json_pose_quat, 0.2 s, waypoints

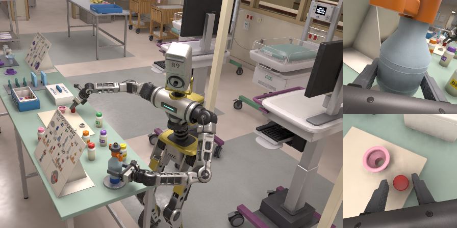R 219 -765 55, 25 -55 -79, -91 -42 0, 45. L 504 -6 94, 24 -97 -9, -97 -24 0, 70. Base. Camera 1434 1037 1159, -70 -54 -46, -65 76 10
{"right": {"position": [0.219, -0.765, 0.055], "rotation": [0.174, 0.797, -0.510, 0.271], "gripper": 0.045}, "left": {"position": [0.504, -0.006, 0.094], "rotation": [0.417, 0.580, -0.454, 0.532], "gripper": 0.070}, "base": [0.000, 0.000, 0.000]}

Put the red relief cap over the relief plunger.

{"right": {"position": [0.221, -0.769, 0.045], "rotation": [0.173, 0.800, -0.507, 0.272]}, "left": {"position": [0.504, -0.006, 0.093], "rotation": [0.416, 0.582, -0.455, 0.530], "gripper": 0.060}}
